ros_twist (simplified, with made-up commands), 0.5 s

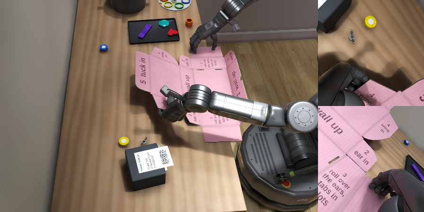R 498 -222 817, 1 1 -100, 99 15 1, 72, tips 14 3 124, 22 90 125, 4 89 125, -12 91 122, -28 92 108. L 708 130 892, 18 -89 -43, -44 -46 77, 32, tips 15 -23 125, 21 -70 125, 4 -70 125, -13 -71 122, -28 -73 109. Base. Camera 783 905 1836, -5 -62 -78, -100 7 0

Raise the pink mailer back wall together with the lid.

right_twist: {linear: {x: -0.001, y: -0.001, z: 0.000}, angular: {x: 0.01, y: -0.01, z: -0.06}}
right_gripper: {position: 0.073}
right_thumb: {thumb_x: 0.002, thumb_y: -0.001, thumb_z: 0.001}
right_index: {index_x: -0.002, index_y: 0.000, index_z: 0.000}
right_middle: {middle_x: 0.000, middle_y: 0.000, middle_z: 0.000}
right_ring: {ring_x: 0.000, ring_y: 0.000, ring_z: 0.000}
right_little: {little_x: 0.000, little_y: 0.000, little_z: 0.000}
left_twist: {linear: {x: -0.063, y: 0.000, z: 0.066}, angular: {x: -0.10, y: -0.41, z: -0.67}}
left_gripper: {position: 0.032}
left_thumb: {thumb_x: 0.000, thumb_y: 0.000, thumb_z: 0.000}
left_index: {index_x: 0.000, index_y: 0.000, index_z: 0.000}
left_middle: {middle_x: 0.000, middle_y: 0.000, middle_z: 0.000}
left_ring: {ring_x: 0.000, ring_y: 0.000, ring_z: 0.000}
left_little: {little_x: 0.000, little_y: -0.001, little_z: 0.002}
cmd_vel: {linear: {x: 0.000, y: 0.000}, angular: {z: 0.000}}
